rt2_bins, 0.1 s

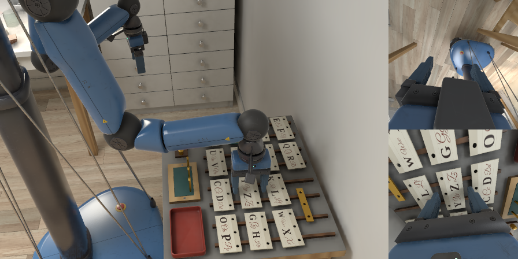R 453 -367 34, 0 0 -100, -97 25 0, 66. L 281 280 90, 0 0 -100, 0 -100 0, 94. Base. Camera 142 -1017 880, 19 73 -66, 95 -29 -5

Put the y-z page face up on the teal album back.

0 128 128 125 128 128 128 76 128 128 128 128 128 128 0 128 128 128
